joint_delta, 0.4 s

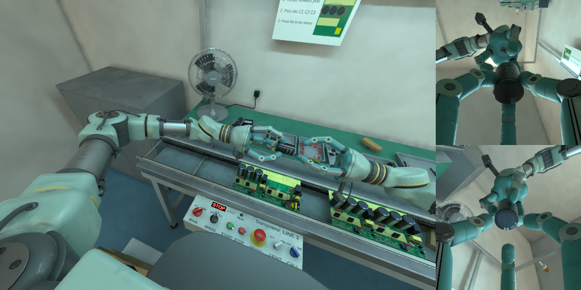R joints 76 51 -93 94 -9 54 34, 511 -44 332, 2 100 0, -38 1 93, 42, tips 0 -29 147, 25 15 147, -25 14 146. L joints 80 43 -96 97 -4 38 1, 514 30 331, 4 -100 1, 87 3 -50, 29, tips 0 22 146, 20 -11 146, -20 -11 146. Torso joints 356. Base. Head 22 42. Camera 104 74 671, 68 26 -68, 38 -93 3

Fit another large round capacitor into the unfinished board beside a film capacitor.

R532467451495551481658501t500500500i500500500m500500501 L500500500500500500500485t500484493i482512490m517512491 B500500500 E500500
